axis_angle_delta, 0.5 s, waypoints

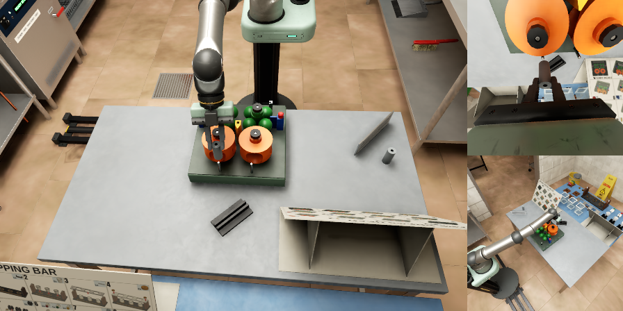R 843 -110 193, 44 5 -90, -9 100 1, 24. Base. Camera 1369 43 912, -56 -11 -82, -10 99 -7

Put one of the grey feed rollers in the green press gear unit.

position: 0.0 -0.3 -2.0; rotation: -0.78 -0.35 -0.51 0.3; gripper: 1.5
base: 0.0 0.0 0.0
